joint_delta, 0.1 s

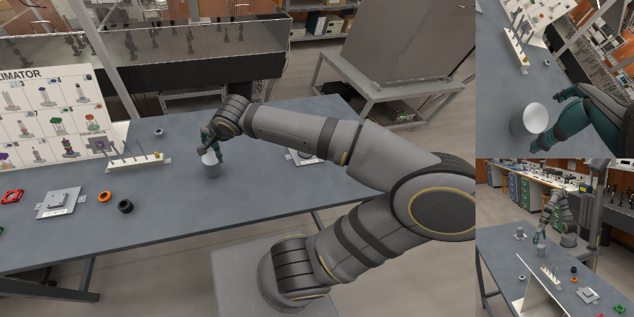R joints -83 -32 -50 124 -43 46 31, 404 125 113, 0 0 -100, 94 34 0, 81, tips 13 -8 104, 19 84 106, 6 87 105. Torso joints 455. Base. Camera 13 141 542, 61 -15 -78, -23 -97 0

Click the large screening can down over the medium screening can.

R496516492517496469517500t500499500i500503499m500500500 T499 B500500500
